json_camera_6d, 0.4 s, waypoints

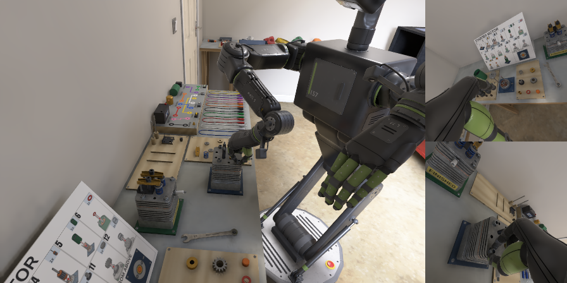R 91 63 836, 7 67 74, -92 -25 31, 1, tips 16 36 123, 16 59 125, 7 45 63, -10 42 56, -22 42 51. L 252 78 451, -2 83 56, 90 -23 36, 96, tips 15 12 123, 21 -106 124, 4 -106 125, -13 -107 122, -28 -104 102. Base. Camera 652, 2 -83 -56
{"right": {"position": [0.091, 0.063, 0.836], "rotation": [-0.388, 0.703, -0.596, -0.919, -0.248, 0.306], "gripper": 0.001, "thumb": [0.016, 0.036, 0.123], "index": [0.016, 0.059, 0.125], "middle": [0.007, 0.045, 0.063], "ring": [-0.010, 0.042, 0.056], "little": [-0.022, 0.042, 0.051]}, "left": {"position": [0.252, 0.078, 0.451], "rotation": [-0.428, -0.517, 0.741, 0.903, -0.227, 0.364], "gripper": 0.096, "thumb": [0.015, 0.012, 0.123], "index": [0.021, -0.106, 0.124], "middle": [0.004, -0.106, 0.125], "ring": [-0.013, -0.107, 0.122], "little": [-0.028, -0.104, 0.102]}, "base": [0.000, 0.000, 0.000]}

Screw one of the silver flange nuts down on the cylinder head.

{"right": {"position": [0.091, 0.063, 0.836], "rotation": [-0.100, 0.752, -0.652, -0.995, -0.082, 0.057], "gripper": 0.005, "thumb": [0.015, 0.033, 0.123], "index": [0.015, 0.062, 0.126], "middle": [0.007, 0.044, 0.063], "ring": [-0.010, 0.041, 0.056], "little": [-0.022, 0.041, 0.052]}, "left": {"position": [0.253, 0.078, 0.451], "rotation": [-0.429, -0.518, 0.741, 0.903, -0.228, 0.364], "gripper": 0.096, "thumb": [0.015, 0.012, 0.123], "index": [0.021, -0.106, 0.124], "middle": [0.004, -0.106, 0.125], "ring": [-0.013, -0.107, 0.122], "little": [-0.028, -0.104, 0.102]}, "base": [0.000, 0.000, 0.000]}
